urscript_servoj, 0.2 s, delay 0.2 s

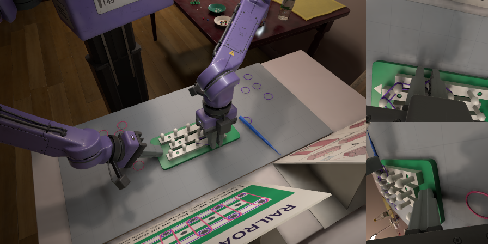R joints 73 68 70 109 -39 -27 -164, 444 -158 32, 20 76 -62, -15 -61 -78, 0. L joints 85 10 74 76 -75 -81 77, 535 -20 54, 13 -3 -99, -25 -97 0, 12. Torso joints 820. Base. Camera 760 -314 612, -48 38 -79, 64 77 -1
servoj([1.2677, 1.1835, 1.2173, 1.8961, -0.6730, -0.4756, -2.8656]) # right
rq_move(255) # right
servoj([1.4762, 0.1756, 1.2979, 1.3239, -1.3007, -1.4062, 1.3524]) # left
rq_move(224) # left
set_torso([0.820])
set_base([0.000, 0.000, 0.0000])

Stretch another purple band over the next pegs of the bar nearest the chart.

servoj([1.2644, 1.1640, 1.2048, 1.8791, -0.6860, -0.4685, -2.8581]) # right
rq_move(254) # right
servoj([1.4895, 0.1747, 1.3035, 1.3216, -1.2834, -1.4182, 1.3502]) # left
rq_move(229) # left
set_base([0.000, 0.000, 0.0001])
